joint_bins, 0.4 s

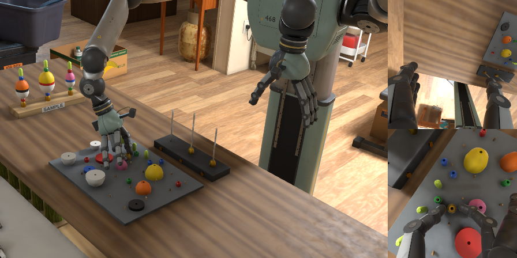R joints 80 48 -115 73 -51 32 96, 527 -290 29, -13 48 -87, 92 38 7, 24, tips 0 -21 145, 23 103 129, 0 20 146, -23 102 129. L joints 132 31 -125 104 -71 31 -112, 527 189 346, 0 0 -100, 0 -100 0, 126, tips 0 76 145, 23 -74 147, 0 -74 147, -23 -74 147. Torso joints 799. Base. Camera 1559 603 844, -75 -47 -46, -57 82 8

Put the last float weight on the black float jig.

128 128 128 128 128 128 128 0 128 133 128 128 128 128 128 122 128 128 128 128 128 128 128 128 128 128 128 255 128 128 128 128 128 128 128 128 128 128 128 128 128 128 128 128
